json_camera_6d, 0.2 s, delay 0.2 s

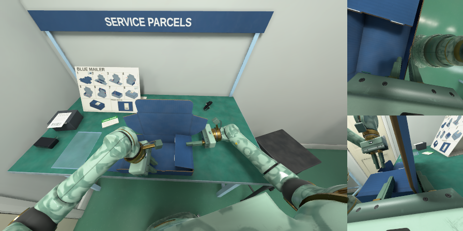R 68 110 569, -99 12 3, -7 -72 70, 58. L -82 214 481, 35 65 68, -1 72 -69, 21. Base. Head -15 46. Camera 586, 0 -69 -72
{"right": {"position": [0.068, 0.110, 0.569], "rotation": [-0.104, -0.689, -0.718, -0.066, -0.715, 0.696], "gripper": 0.058}, "left": {"position": [-0.082, 0.214, 0.481], "rotation": [0.938, -0.230, -0.260, -0.014, 0.723, -0.690], "gripper": 0.021}, "base": [0.000, 0.000, 0.000], "head": [-0.268, 0.806]}

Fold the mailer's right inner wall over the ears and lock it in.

{"right": {"position": [0.067, 0.112, 0.570], "rotation": [-0.112, -0.686, -0.719, -0.070, -0.717, 0.694], "gripper": 0.058}, "left": {"position": [-0.065, 0.181, 0.457], "rotation": [0.923, -0.385, -0.033, 0.256, 0.674, -0.693], "gripper": 0.032}, "base": [0.000, 0.000, 0.000], "head": [-0.268, 0.806]}
